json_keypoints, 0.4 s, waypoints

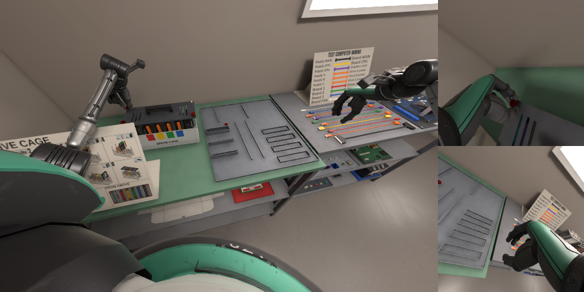R 609 -274 236, 0 -1 -100, 96 27 -1, 28, tips 15 25 124, 24 68 125, 7 68 125, -10 40 66, -21 39 60. L 505 581 184, 0 2 -100, -26 -97 -1, 11, tips 15 -30 124, 24 -56 126, 6 -58 126, -10 -40 66, -21 -39 59. Base. Head 17 49. Camera 85 23 571, 61 19 -77, 28 -96 -1
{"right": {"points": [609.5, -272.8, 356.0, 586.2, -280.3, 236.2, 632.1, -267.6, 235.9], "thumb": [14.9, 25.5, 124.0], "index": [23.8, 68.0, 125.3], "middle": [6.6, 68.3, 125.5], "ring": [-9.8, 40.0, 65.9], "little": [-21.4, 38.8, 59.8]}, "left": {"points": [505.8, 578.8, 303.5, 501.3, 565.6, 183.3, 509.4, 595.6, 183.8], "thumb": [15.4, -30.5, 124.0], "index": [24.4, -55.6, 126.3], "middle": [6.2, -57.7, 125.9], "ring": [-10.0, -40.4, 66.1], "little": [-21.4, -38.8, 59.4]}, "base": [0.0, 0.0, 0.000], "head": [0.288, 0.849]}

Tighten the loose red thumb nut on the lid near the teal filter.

{"right": {"points": [609.7, -273.3, 355.9, 586.4, -280.8, 236.0, 632.3, -268.1, 235.8], "thumb": [15.1, 25.0, 124.0], "index": [23.8, 67.4, 125.2], "middle": [6.6, 68.1, 125.5], "ring": [-9.9, 40.0, 65.7], "little": [-21.0, 39.3, 59.4]}, "left": {"points": [506.3, 575.6, 304.6, 496.0, 573.6, 184.7, 514.6, 580.9, 184.6], "thumb": [15.4, -43.5, 121.0], "index": [22.4, -48.6, 123.3], "middle": [6.1, -50.5, 122.7], "ring": [-9.9, -40.3, 60.8], "little": [-20.0, -39.9, 54.2]}, "base": [0.0, -0.1, 0.000], "head": [0.287, 0.847]}
